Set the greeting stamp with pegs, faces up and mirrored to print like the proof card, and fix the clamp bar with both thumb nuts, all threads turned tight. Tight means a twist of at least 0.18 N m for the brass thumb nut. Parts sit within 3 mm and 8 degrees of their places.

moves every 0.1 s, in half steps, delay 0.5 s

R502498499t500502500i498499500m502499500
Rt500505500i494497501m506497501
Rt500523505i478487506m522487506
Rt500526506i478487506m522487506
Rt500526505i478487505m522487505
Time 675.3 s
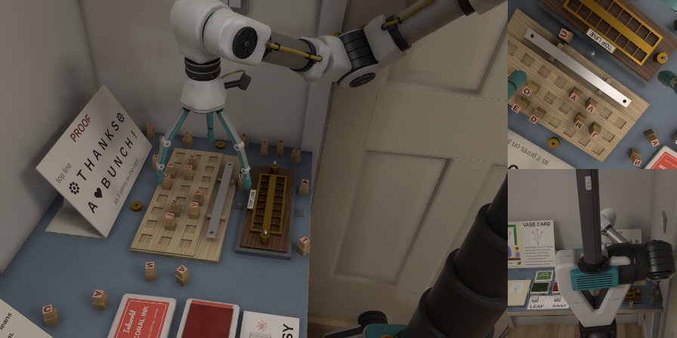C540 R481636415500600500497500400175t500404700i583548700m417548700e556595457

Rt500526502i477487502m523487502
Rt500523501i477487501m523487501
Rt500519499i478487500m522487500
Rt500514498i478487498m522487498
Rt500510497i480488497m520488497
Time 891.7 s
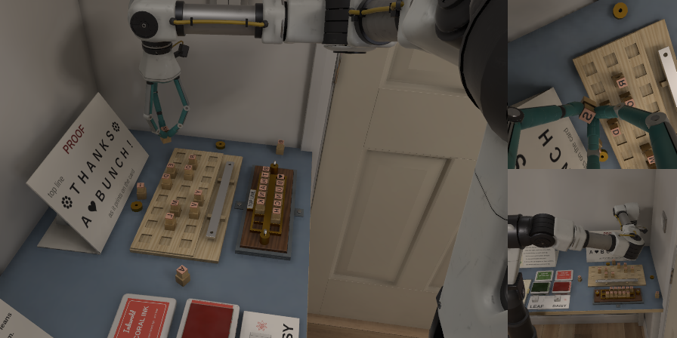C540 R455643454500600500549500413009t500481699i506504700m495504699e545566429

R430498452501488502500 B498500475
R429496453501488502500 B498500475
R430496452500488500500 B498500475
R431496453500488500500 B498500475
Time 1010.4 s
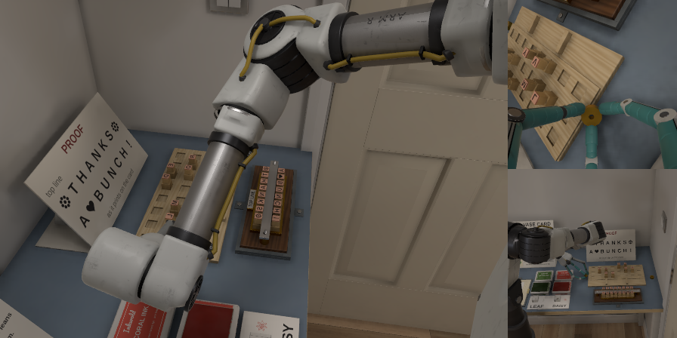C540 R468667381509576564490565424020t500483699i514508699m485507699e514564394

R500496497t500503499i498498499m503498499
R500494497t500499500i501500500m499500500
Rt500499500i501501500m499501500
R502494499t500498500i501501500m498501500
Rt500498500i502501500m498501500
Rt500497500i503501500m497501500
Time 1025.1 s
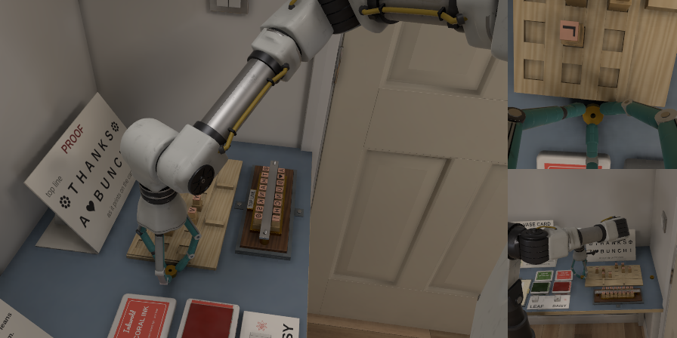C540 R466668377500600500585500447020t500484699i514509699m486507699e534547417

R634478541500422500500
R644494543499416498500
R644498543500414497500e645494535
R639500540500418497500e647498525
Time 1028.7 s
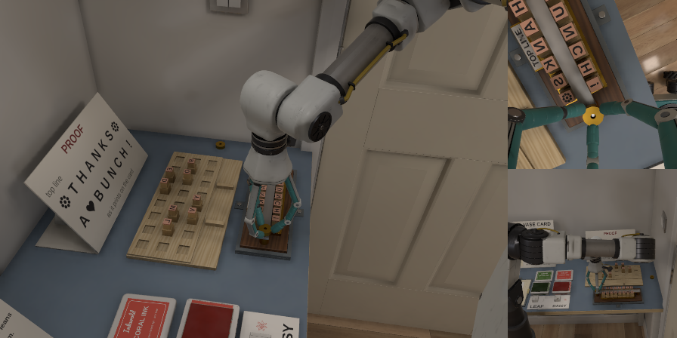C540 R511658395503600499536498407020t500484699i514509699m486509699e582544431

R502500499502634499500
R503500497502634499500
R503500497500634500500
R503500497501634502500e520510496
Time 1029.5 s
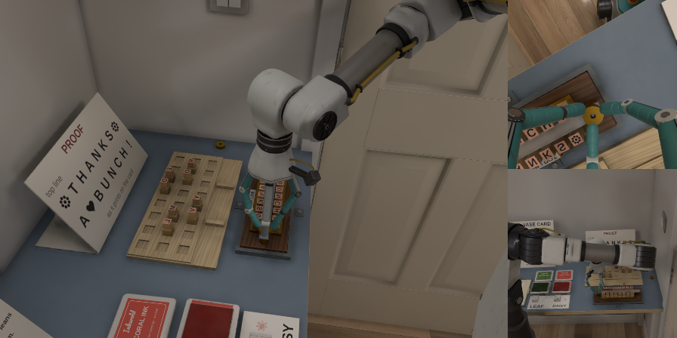C540 R512658395499600497402498480020t500484699i514509699m486508699e590549430

R502500496500634500500
R502500496500634500500
R500500494502634499500
R500500494502630499500
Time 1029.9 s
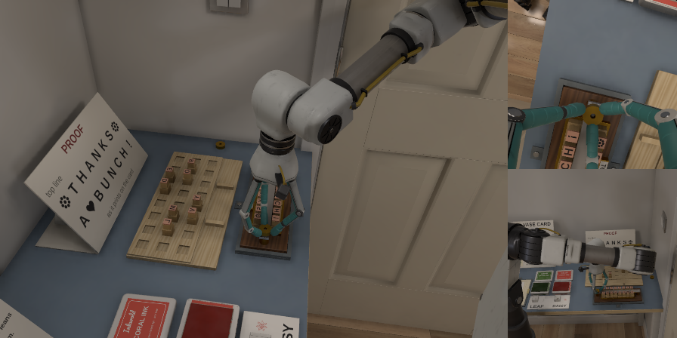C540 R512658395497600499413498548020t500484699i514509699m486508699e591551429

R499500496500610500500
R500500497500586500500i481491493m516491494e503506497
R500500497500552500500
hold
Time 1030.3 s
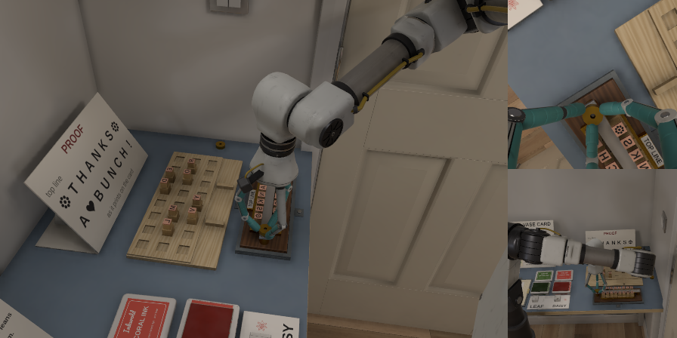C540 R512658394497600501475499597020t500484699i514509699m486508699e592553429

hold
hold
R502498496
Rt500508498i486494495m512492496
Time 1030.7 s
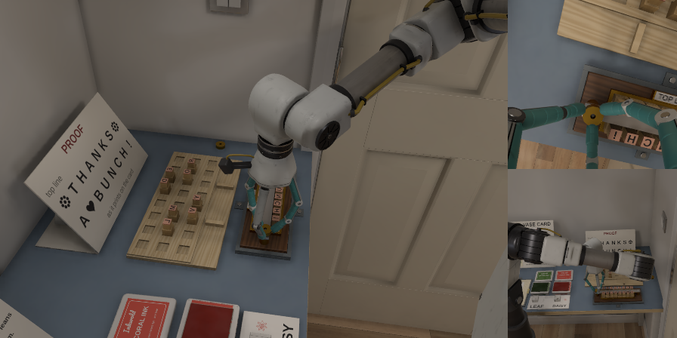C540 R512658394499600502543499590020t500484699i514509699m486508699e592557428

Rt500503499i495498498m504497498
R502500496t500499500i501500500m499500500
Rt500499500i501501500m499501500
Rt500498500i501501500m498501500
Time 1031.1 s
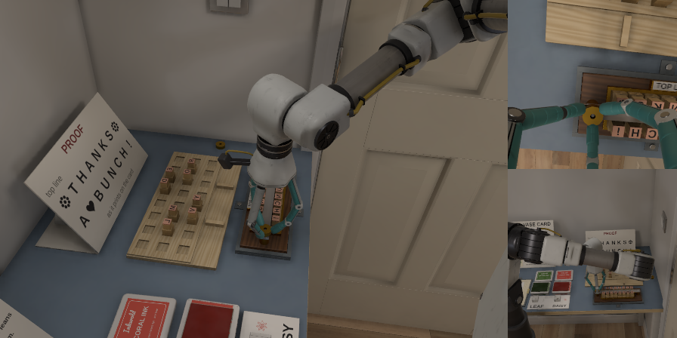C540 R512658394499600502553498585020t500484699i514508699m486508699e591557428

Rt500498500i501501500m498501500
Rt500497500i501501500m498501500
Rt500499500
R500496497500496500500
R500492497500478500500t500499500i501500500m499500500
R500488497502452499500m498500500
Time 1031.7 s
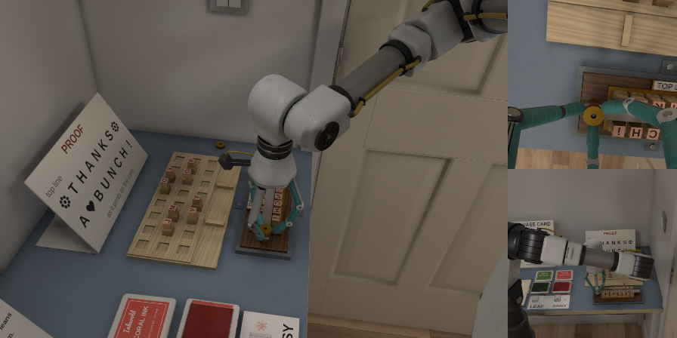C540 R512658394499600502552498585027t500480699i517510699m484510699e591557428

R500486497502416499500
R500488500500388497500i501501500
R500492500499372496500e496476508
R500496500499366496500e494476508
R499496498500364497500
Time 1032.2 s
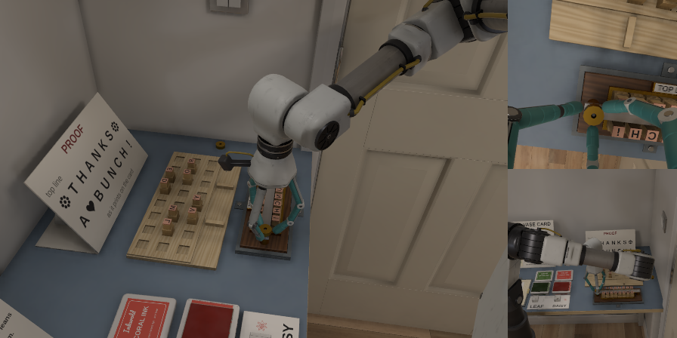C540 R512658394499600502542498591029t500479699i518510699m482510699e591556428

R500498497500364497500
R500498497500364497500
R500498497499364496500e494482505
R499498498500364497500
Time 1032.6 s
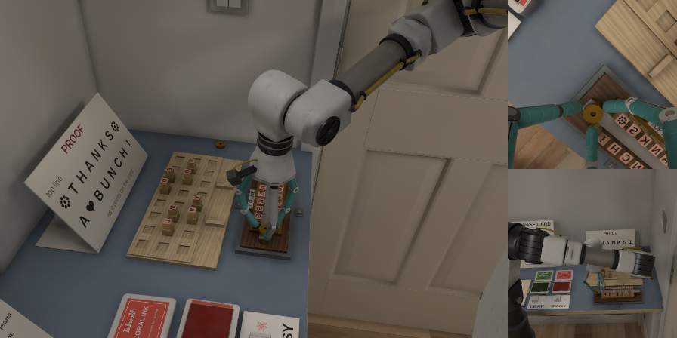C540 R512657394500600502481498598031t500479699i519511699m481510699e591554428

R500498497500364497500
R502498496500364497500
R500496497500364497500e493484504
R500496497500364497500
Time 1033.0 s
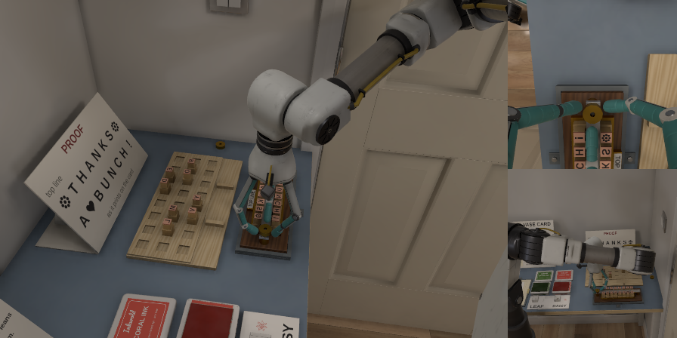C540 R512657394500600502415499552031t500479699i519511699m481510699e589552429

R500498497500364497500
R500498497500364497500e493482504
R500498497500364497500
R502498499499366498500
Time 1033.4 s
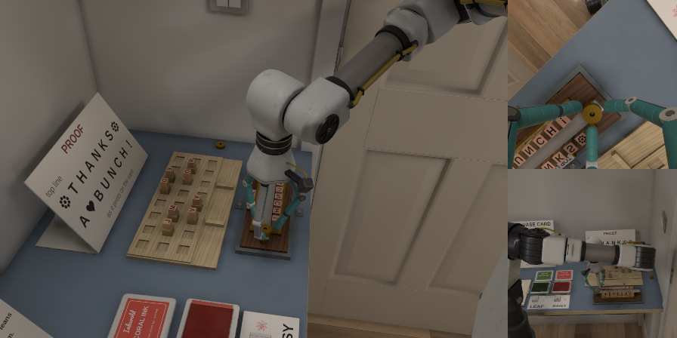C540 R512657394500600502404501473031t500479699i519511699m481510699e588549430

R500498497499366498500e495478504
R502498499499364498500
R499496498500364500500
R502498499502364499500
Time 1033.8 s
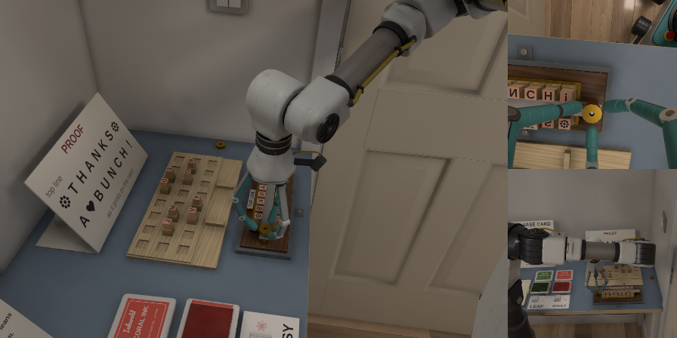C540 R512656394500600502455502411031t500479699i519511699m481510699e586547431

R502498499500364500500
R500498497500364500500e494480502
R500498497499364498500e498488501
R500496497500364500500
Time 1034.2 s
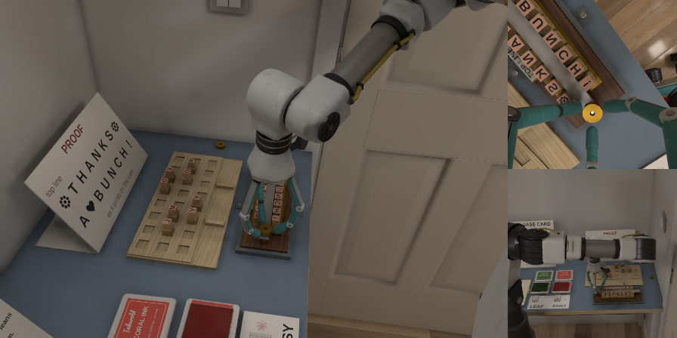C540 R511656394500600501545501410031t500479699i519511699m481510699e584542431

R500498497500368500500
R502504499500388500500
R500508497500412500500
R500508497500448500500
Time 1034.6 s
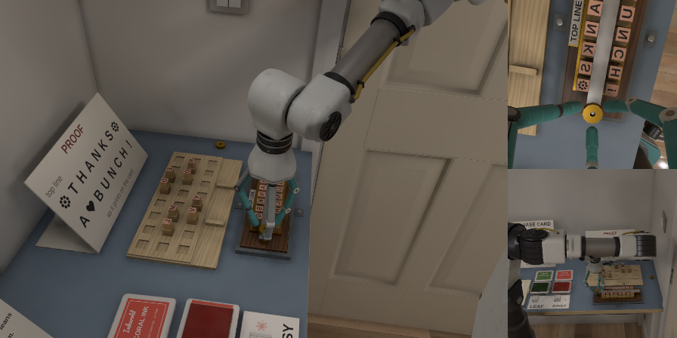C540 R511657395499600501593501462031t500479699i519511699m481510699e583541432

R500502497500476500500
hold
hold
hold
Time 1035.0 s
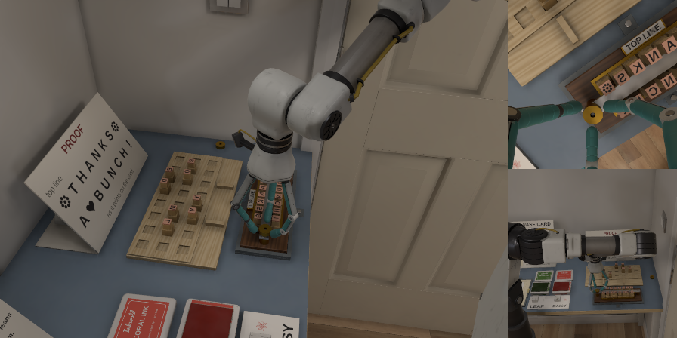C540 R511657395499600500591501541031t500479699i519511699m481510699e581539432

Rt500502500i498499500m502499500
R502498496t500504500i496497500m504498500
hold
R502498496499504498500t500504500i496498500m504498500
R502498499499524498500t500504500i496498500m500501500
R500498497500550500500t500501500i498499500m501499500
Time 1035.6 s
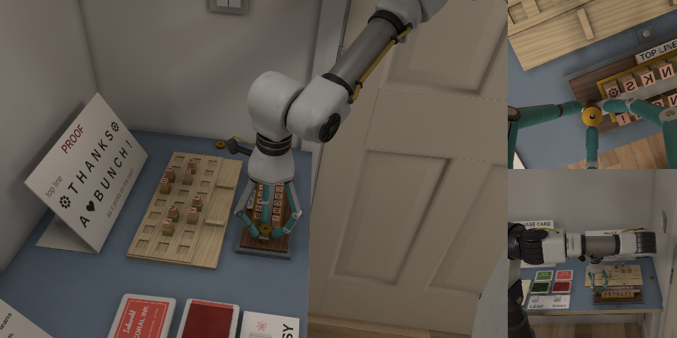C540 R511658395499600500586501551031t500479699i519511699m481510699e581539432

R502498499502584499500t500504498i493496497m507496497
R502498499502612499500t500507497i489494495m511493496
R502500499500630500500t500506498i490497497m508495498
R500498497500638500500i491498497m507496498
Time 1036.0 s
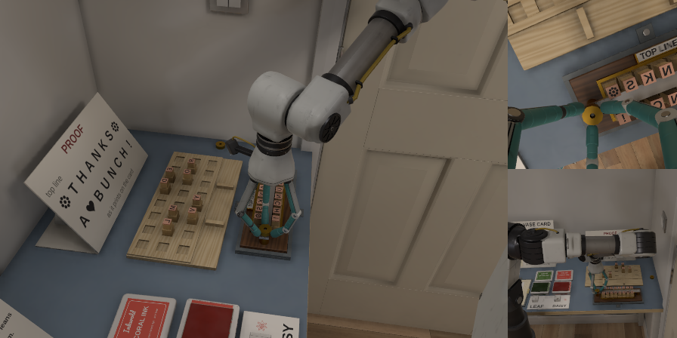C540 R511658394500600499588500547023t500483699i516509700m484509700e581539432

R502498496500638500500t500506498i491497497e516516497
R502498496502638499500
R500498497502638499500t500507498i490496497m509495497
R502498496502640499500t500508498i488495496m510494496
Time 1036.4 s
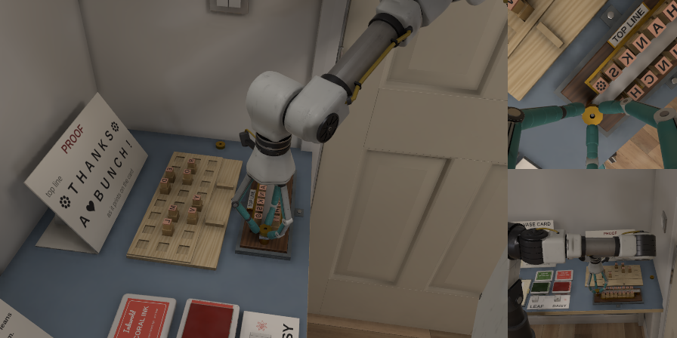C540 R512658394500600500600500499021t500483699i515507699m485508699e582541432

R502498496500640500500e513512497
R502498496501638502500
R500498497501638502500
R500498497500638500500m510495497
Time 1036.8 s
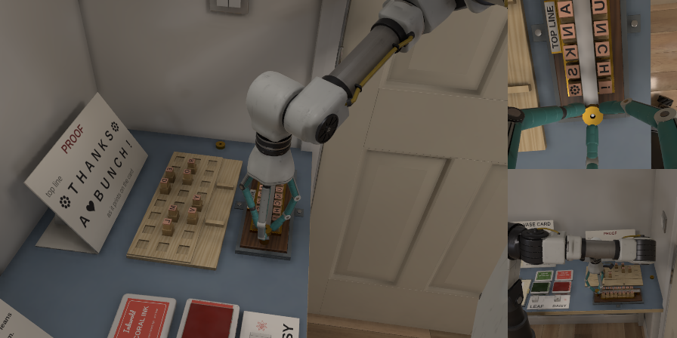C540 R511658395500600500566500425021t500483699i515507699m485508699e584544431

R500498497500640500500e510512497
R500498497500638500500
R500498497500638500500
R500498497500638500500
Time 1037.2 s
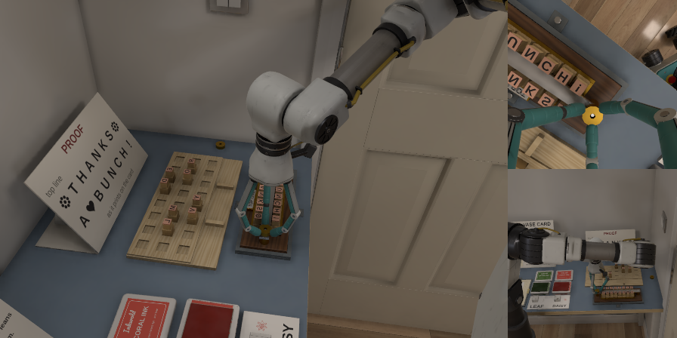C540 R512658395500600500477500403020t500483699i515507699m486508699e587548430

R500498497500640500500e510510497
R500498497500640500500
R500498497500638500500
R500498497500638500500
